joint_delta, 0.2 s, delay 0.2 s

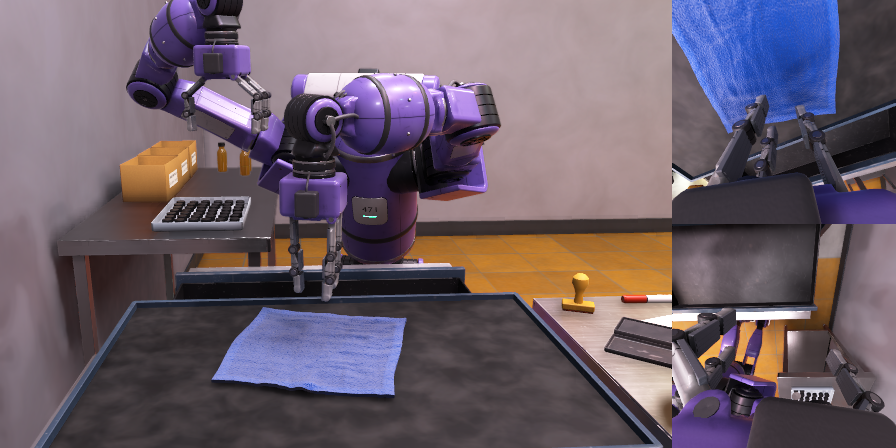R joints 167 94 -90 110 -50 115 -122, 420 -248 384, 0 0 -100, 0 -100 0, 128. L joints 141 41 -97 61 115 -89 47, 704 -10 192, 0 0 -100, 0 -100 0, 36. Torso joints 348. Camera 1583 181 521, -95 -17 -26, -18 98 0

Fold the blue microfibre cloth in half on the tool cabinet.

R500500500501500500500500 L526596498540507457449500
